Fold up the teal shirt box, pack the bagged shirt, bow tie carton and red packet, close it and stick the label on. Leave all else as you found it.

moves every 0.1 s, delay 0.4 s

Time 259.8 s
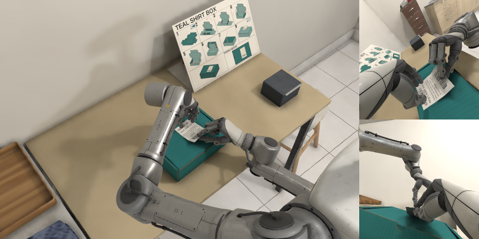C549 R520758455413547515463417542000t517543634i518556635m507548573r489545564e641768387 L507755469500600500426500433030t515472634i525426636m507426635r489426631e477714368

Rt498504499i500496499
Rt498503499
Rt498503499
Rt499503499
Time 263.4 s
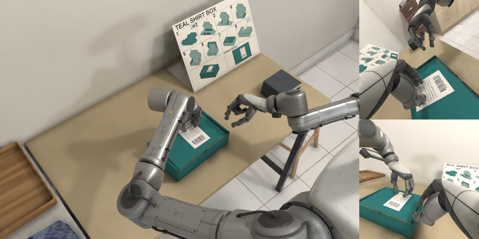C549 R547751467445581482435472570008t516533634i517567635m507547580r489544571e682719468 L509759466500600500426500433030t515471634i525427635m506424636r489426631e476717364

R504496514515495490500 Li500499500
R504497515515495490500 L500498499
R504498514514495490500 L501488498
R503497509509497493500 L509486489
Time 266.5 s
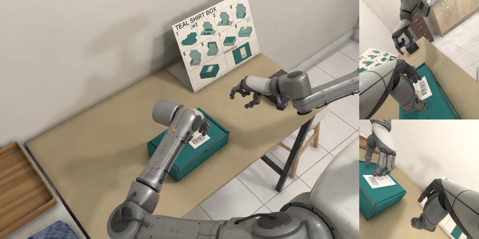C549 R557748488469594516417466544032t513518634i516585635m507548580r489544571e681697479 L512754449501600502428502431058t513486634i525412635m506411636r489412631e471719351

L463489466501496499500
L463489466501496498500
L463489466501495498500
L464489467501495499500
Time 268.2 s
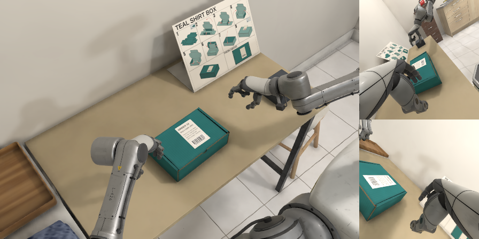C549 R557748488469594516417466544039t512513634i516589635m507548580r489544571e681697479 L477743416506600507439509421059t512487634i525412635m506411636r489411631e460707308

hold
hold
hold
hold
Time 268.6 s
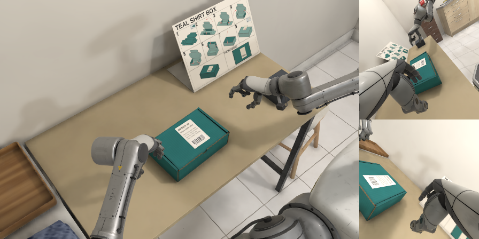C549 R557748488469594516417466544039t512513634i516589635m507548580r489544571e681697479 L477743416506600507439509421059t512487634i525412635m506411636r489411631e460707308

hold
hold
hold
hold
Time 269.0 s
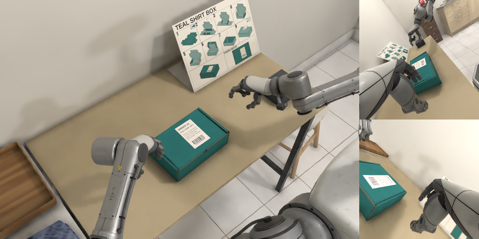C549 R557748488469594516417466544039t512513634i516589635m507548580r489544571e681697479 L477743416506600507439509421059t512487634i525412635m506411636r489411631e460707308

hold
hold
hold
hold
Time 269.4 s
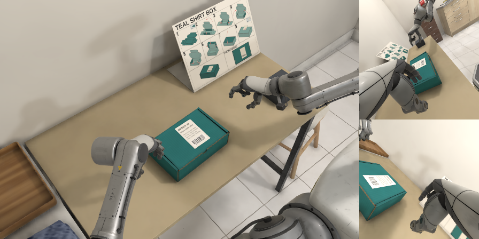C549 R557748488469594516417466544039t512513634i516589635m507548580r489544571e681697479 L477743416506600507439509421059t512487634i525412635m506411636r489411631e460707308

done
